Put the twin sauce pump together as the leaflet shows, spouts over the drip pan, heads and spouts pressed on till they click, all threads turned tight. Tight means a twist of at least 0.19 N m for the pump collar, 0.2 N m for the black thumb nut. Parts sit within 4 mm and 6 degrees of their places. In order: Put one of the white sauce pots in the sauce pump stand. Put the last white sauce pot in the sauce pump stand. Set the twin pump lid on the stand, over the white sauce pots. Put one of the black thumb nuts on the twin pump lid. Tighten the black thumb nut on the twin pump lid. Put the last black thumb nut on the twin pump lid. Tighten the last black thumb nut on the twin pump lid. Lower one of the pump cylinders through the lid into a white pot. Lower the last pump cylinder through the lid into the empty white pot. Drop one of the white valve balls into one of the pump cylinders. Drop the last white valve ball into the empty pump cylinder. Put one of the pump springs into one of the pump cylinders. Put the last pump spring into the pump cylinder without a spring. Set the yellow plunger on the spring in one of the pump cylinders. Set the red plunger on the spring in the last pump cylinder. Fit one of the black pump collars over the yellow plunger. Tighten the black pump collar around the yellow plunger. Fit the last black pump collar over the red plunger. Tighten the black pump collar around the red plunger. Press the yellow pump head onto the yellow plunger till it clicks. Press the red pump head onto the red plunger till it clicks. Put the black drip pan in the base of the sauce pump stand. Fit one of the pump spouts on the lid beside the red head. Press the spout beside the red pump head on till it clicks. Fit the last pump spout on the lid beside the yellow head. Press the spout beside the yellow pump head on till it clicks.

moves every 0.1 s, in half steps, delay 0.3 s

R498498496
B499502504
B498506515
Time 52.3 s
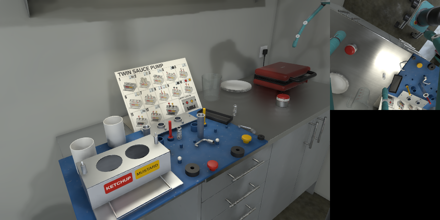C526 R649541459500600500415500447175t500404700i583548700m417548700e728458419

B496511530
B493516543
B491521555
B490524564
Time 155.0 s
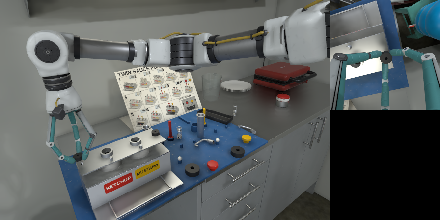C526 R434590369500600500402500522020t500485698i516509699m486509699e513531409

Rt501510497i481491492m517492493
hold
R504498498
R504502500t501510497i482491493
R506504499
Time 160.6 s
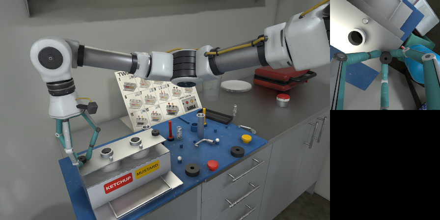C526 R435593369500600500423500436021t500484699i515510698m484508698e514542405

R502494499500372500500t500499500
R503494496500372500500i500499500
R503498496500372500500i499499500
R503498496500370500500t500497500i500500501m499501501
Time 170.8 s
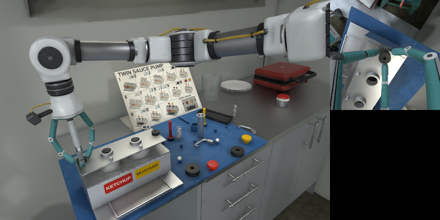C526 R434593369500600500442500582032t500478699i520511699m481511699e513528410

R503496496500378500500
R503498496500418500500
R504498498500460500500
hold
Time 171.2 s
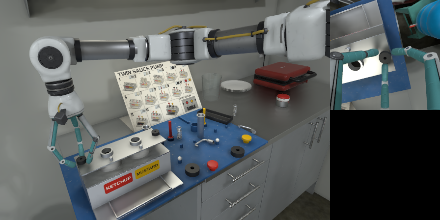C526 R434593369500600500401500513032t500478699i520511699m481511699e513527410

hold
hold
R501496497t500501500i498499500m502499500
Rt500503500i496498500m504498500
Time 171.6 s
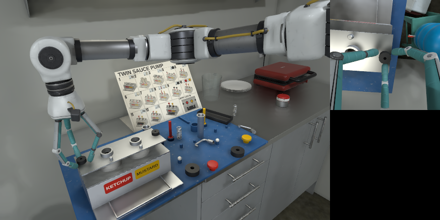C526 R434593369500600500401500486032t500478699i520511699m481511699e513526411

hold
Rt500503500i496498500m503498500
Rt500503500i496498500m504498500
Ri496498500m499500500
Ri496497498m504498498
Rt500509497i487492495m514492495
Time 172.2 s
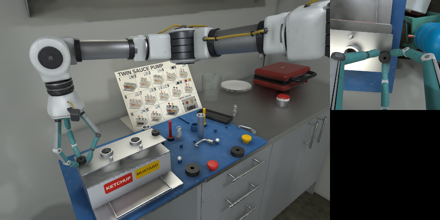C526 R434593369500600500401500487023t500482699i515509700m484509700e513526411

Rt500512496i484490493m518490493
hold
R504496498500508500500t500512496i484490494
R504496498500546500500m516490494
R504496498500588500500t500512496i483490493
R503496496500618500500i482490493m516488493
R503496496500628500500t500513496
R503496496500630500500i481489493m517487493
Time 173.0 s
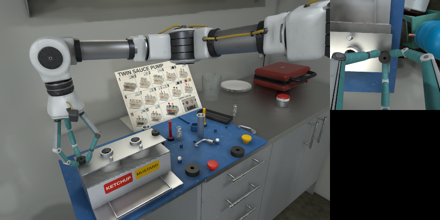C526 R434593369500600500400500496020t500483698i514508699m487509699e513526411

R503496496500630500500t500515495i479488491m519486492
R503496496500630500500e500516496
R503496496500630500500t500517494i478487490m521485490
R503496496500630500500
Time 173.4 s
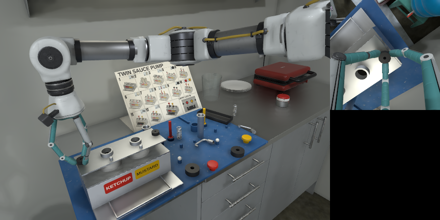C526 R434593369500600500426500567020t500483698i514508699m486509699e513527410

R503496496500632500500
R503496496500632500500
R503496496500630500500
R502496495502630499500
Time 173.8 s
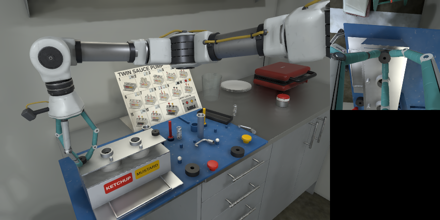C526 R434593369500600499499501600019t500483698i513508699m486509699e513530410

R502496495502630499500
R502496495500630500500m521484490
R503496496501630502500
R501496497501630502500
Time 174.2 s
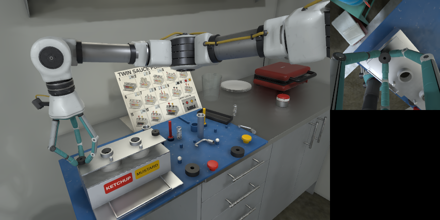C526 R434593369500600499573500568019t500483698i514508699m486509699e513531409

R501496497500632500500
R501496497500632500500i477487490m520483490
R501496497500632500500
R501496497500630500500e498518492
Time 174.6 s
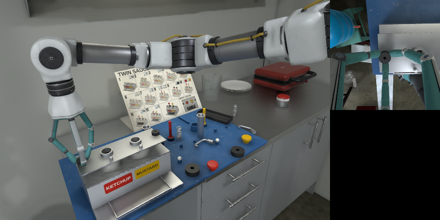C526 R434593369500600500600500493019t500484698i514508699m487509698e513533409

R501496497500630500500
R501496497500630500500
R501496497502630499500
R502496499500630500500
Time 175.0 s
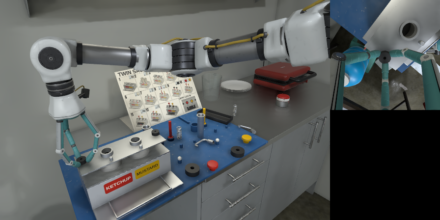C526 R434593369500600500562500421019t500483698i514508699m487508698e513535408

R502496499500632500500
R502496499500632500500
R502496499502624499500
R504496498500584500500
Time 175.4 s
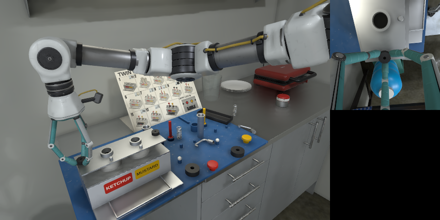C526 R434593369500600500484500401019t500483698i514508699m486508698e513538407

R504496498500540500500
hold
hold
hold
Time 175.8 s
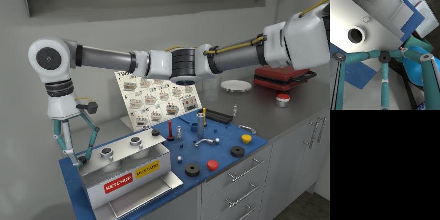C526 R434593369500600500422500438019t500483698i513508699m486508698e513541405

R504496498500492500500t500514495i482488492m517486492
R504496498501480502500t500506498i492495497m507494497
R504496498501442502500t500499500i501500500m500501500
R504496498500406500500t500499500i501500500m500501500
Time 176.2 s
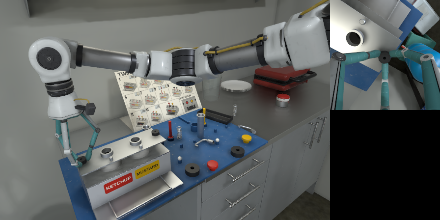C526 R434593369500600500419500442019t500483698i513508699m486508698e513541406

R502496499500380500500t500499500i502500500m499501500
R502496499500374500500t500498500i502500500m499501500
R502496499501372502500
R504496498500372500500
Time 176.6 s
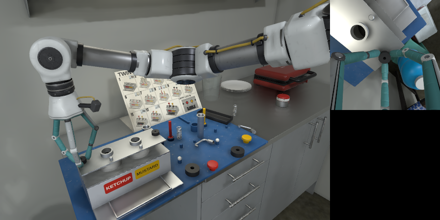C526 R434593369500600500441500419023t500481698i515510699m484509699e513540406

R503498496500370500500t500501500
R503496496500370500500
R503498496501372502500
R504496498501372502500t500499500i502501500m498501500
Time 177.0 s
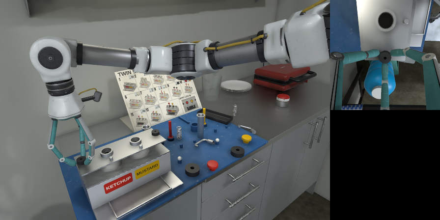C526 R434593369500600500518500402027t500479698i517510699m483510699e513537408

R504496498500372500500
R502498499500370500500t500498501
R502498499500372500500t500498501i501500500m499501500
R503496496500372500500i501500500
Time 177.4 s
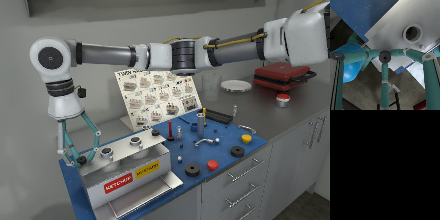C526 R434593369500600500584500446027t500480698i517511699m483510699e513534409

R503496496500372500500
R503498496500370500500
R502498499498370501500e501498502
R502496499498372501500
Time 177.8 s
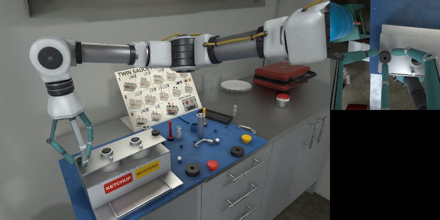C526 R434593369500600500597500524031t500478699i519511699m481511699e513532409

R504496498500372500500
R503496496501372502500
R503496496500370500500
R504498498500370500500
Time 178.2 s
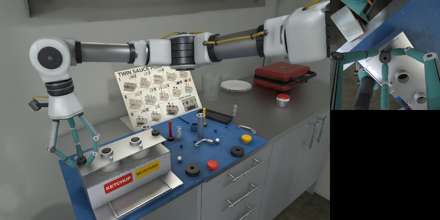C526 R434593369500600499549500587032t500478699i519511699m481511699e513531410

R504498498500372500500
R501498497500372500500
R503496496500372500500
R503496496500370500500
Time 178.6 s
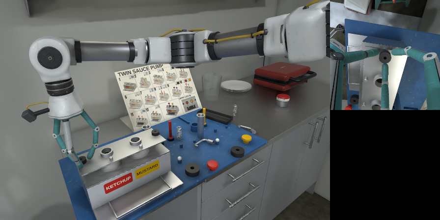C526 R434593369501600500469500595032t500478699i519511699m481511699e513529410

R504498498500370500500
R502498499500378500500
R502496499500418500500
R503496496500460500500
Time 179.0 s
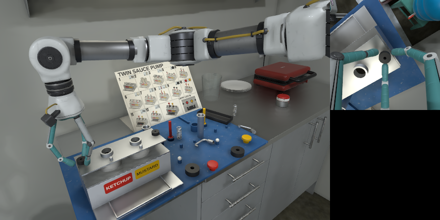C526 R434593369500600500410500543032t500478699i519511699m481511699e513527410

R503496496
hold
hold
Rt500502500i498499500m501499500
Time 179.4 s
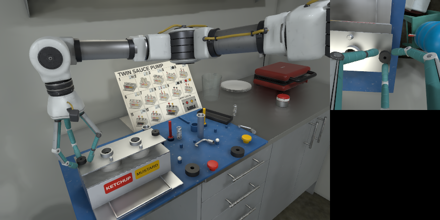C526 R434593369500600500401500487032t500478699i519511699m481511699e513526410

Rt500505500i496498500m503498500
Ri496498500
Rt500505500i496498500m503498500
Rt500499500i496497500m503498500
Rt500499500i501500500m503498500
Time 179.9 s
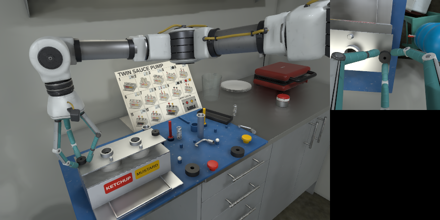C526 R434593369500600500401500487026t500481699i517510699m483510699e513526410

Rt500506498i495496498m505497498
Rt500514496i485491494m514492495
R504498498500508500500t500515495i482490493m516491493
R504498498500546500500
R501496497500590500500i484490494m515490494
R501496497500618500500
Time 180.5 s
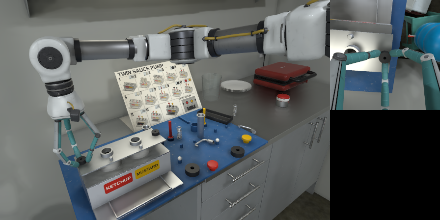C526 R434593369500600500401500487020t500483699i514509699m485509699e513526410

R501496497500628500500
R503496496500630500500
R503496496500630500500t500515495i481489492m516488493
R503496496501630502500t500514496i482490493m515488494
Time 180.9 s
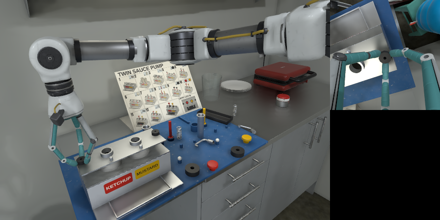C526 R434593369501600500409501541020t500484699i514509699m486509698e513527410

R503496496500630500500t500513496i484490494m514489494
R503496496500630500500i483490493m516488493e500516496
R503496496500630500500i484490494m515489494
R503496496502630499500t500514496i483489493m516488494
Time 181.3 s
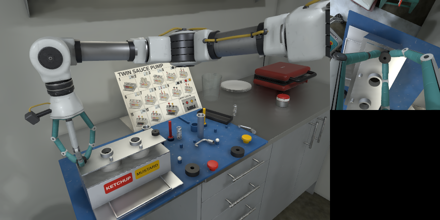C526 R434593369500600500468500595020t500484699i514509699m486509699e513528410

R503496496500632500500t500516495i480488492m518487492
R503498496500632500500t500518494i477487490m520485491
R503496496500630500500i476486490m521484490
R503496496502630499500
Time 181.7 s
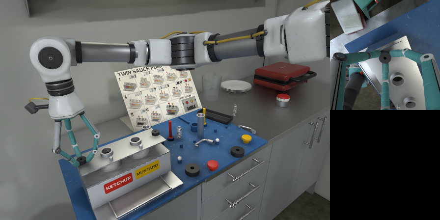C526 R434593369500600499548500588020t500484699i514509699m486509699e513531410

R503496496502630499500
R503496496500630500500
R503496496500630500500
R503496496500632500500
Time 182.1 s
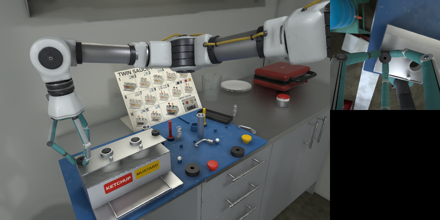C526 R434593369500600500597500523019t500484699i514509699m486509699e513532409

R503496496500632500500
R503496496500630500500
R501496497500630500500e498518492
R501496497502630499500
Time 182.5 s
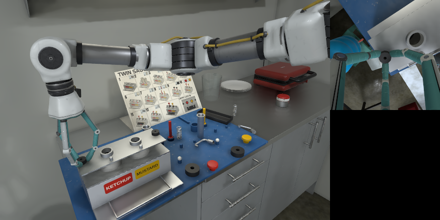C526 R434593369500600500583500444019t500484699i514509699m486509698e513534409

R501496497502632499500
R501496497500630500500
R501496497500630500500
R501496497500630500500
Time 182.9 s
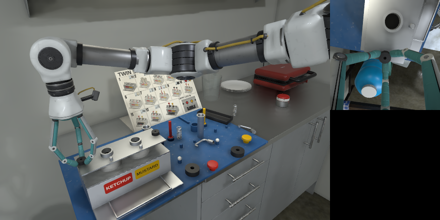C526 R434593369500600500515500401019t500484699i514509699m486509698e513537407

R501496497500624500500
R503496496501586502500
hold
hold
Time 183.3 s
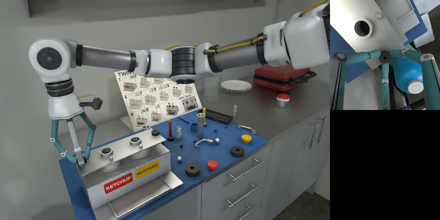C526 R434593369500600500437500422019t500484699i514509699m486509698e513539406

R502496499500502500500t500516495i481489492m517487493
Rt500513496i485491494m513489495
hold
R501496497500498500500t500510497i489493496m509492496
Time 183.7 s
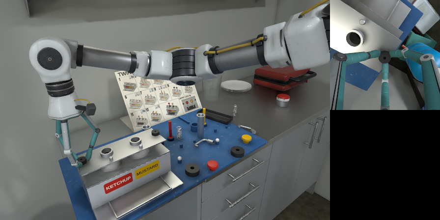C526 R434593369500600500419500442019t500484699i513509699m486508698e513541406

R501496497500492500500t500503499i497498499m503498499
R502498499500476500500t500499500i500501500m500501500
R504498498500438500500t500499500i501501500m499501500
R504498498500400500500t500499500i501501500m499501500
R502496499500378500500t500498500i502500500m498501500
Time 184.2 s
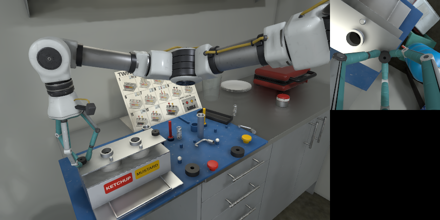C526 R434593369500600500419500441021t500482699i514509699m485508699e513540406

R501496497500372500500t500497500i503501500m498502500
R503496496500370500500t500498500
R503498496500370500500t500499500i502501500m499501500
R502498499501370502500t500499500m499500500
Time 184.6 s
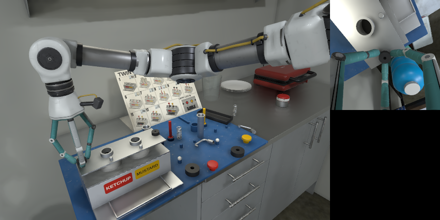C526 R434593369500600500460500408026t500480699i516510699m483509699e513539407

R504498498500370500500i501500500m499500500
R504496498500368500500
R503496496500368500500
R503496496500370500500m499500500
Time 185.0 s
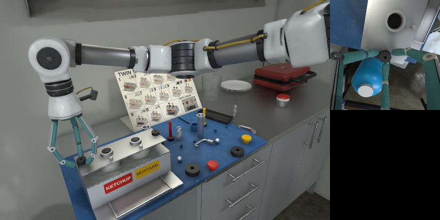C526 R434593369500600500540500408031t500478699i519512699m482511699e513536408

R504498498500370500500
R504498498500370500500
R502496499498370501500
R502496499498370501500
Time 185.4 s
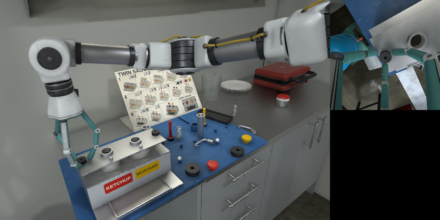C526 R434593369500600500595500468032t500477699i519512699m481511699e513533409

R504496498500370500500
R504498498500370500500
R503498496500370500500
R503498496500370500500
